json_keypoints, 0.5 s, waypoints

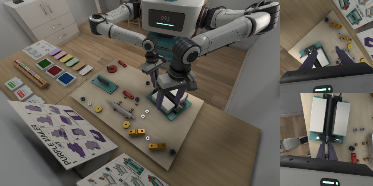R 394 53 73, 12 21 -97, 89 -46 1, 12. L 569 167 189, 12 -4 -99, 72 -69 12, 81. Base. Camera 877 203 681, -52 -29 -81, -42 91 -5
{"right": {"points": [380.1, 27.7, 189.1, 380.1, 60.3, 72.5, 408.1, 45.7, 72.7]}, "left": {"points": [554.9, 172.4, 308.4, 605.5, 132.9, 195.2, 533.2, 201.9, 183.5]}, "base": [0.0, 0.0, 0.000]}

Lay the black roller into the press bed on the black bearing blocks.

{"right": {"points": [378.7, 23.4, 183.2, 384.6, 56.4, 67.5, 402.4, 47.3, 67.6]}, "left": {"points": [654.4, 158.8, 245.2, 732.9, 128.5, 140.8, 680.7, 236.1, 138.8]}}
